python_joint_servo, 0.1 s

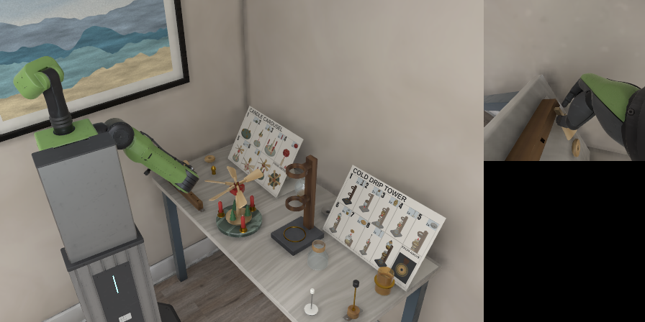R joints -14 39 106 -55 5, 431 -438 799, 6 -57 -82, 99 11 0, 11, tips 15 28 124, 15 65 125, 7 43 74, -10 40 66. Torso joints 717. Base. Camera -1378 108 2052, 74 -39 -55, -49 -87 -4
arm.servo_j([-0.241, 0.678, 1.856, -0.957, 0.082])
arm.gripper.move(0.011)
arm.move_thumb(0.015, 0.028, 0.124)
arm.move_index(0.015, 0.065, 0.125)
arm.move_middle(0.007, 0.043, 0.074)
arm.move_ring(-0.010, 0.040, 0.066)
torso.move(0.717)
base.move(0.000, 0.000, 0.000)

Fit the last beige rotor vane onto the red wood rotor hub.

arm.servo_j([-0.239, 0.675, 1.826, -0.927, 0.079])
arm.gripper.move(0.006)
arm.move_thumb(0.015, 0.032, 0.124)
arm.move_index(0.015, 0.060, 0.125)
arm.move_ring(-0.010, 0.041, 0.065)
